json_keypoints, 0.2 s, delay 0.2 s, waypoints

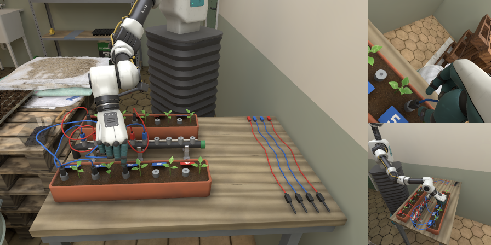R 489 -650 132, 1 -1 -100, 93 -37 1, 12, tips 15 28 124, 15 66 125, 7 44 71, -10 40 64, -22 39 58. Base. Camera 1002 -859 586, -65 54 -53, 64 77 1
{"arm": {"points": [487.6, -649.6, 251.6, 474.4, -644.5, 131.4, 503.9, -656.1, 131.8], "thumb": [15.0, 28.0, 124.3], "index": [15.0, 65.8, 125.3], "middle": [6.6, 43.7, 71.3], "ring": [-9.9, 39.8, 63.7], "little": [-21.6, 39.3, 57.6]}, "base": [0.0, 0.0, 0.000]}

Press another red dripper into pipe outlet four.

{"arm": {"points": [486.8, -637.2, 282.8, 473.2, -631.6, 162.8, 500.6, -642.5, 162.8], "thumb": [15.0, 29.0, 123.8], "index": [15.2, 63.9, 125.4], "middle": [6.6, 43.6, 72.3], "ring": [-9.9, 39.8, 64.9], "little": [-21.6, 39.3, 59.4]}, "base": [-0.2, -0.4, 0.000]}
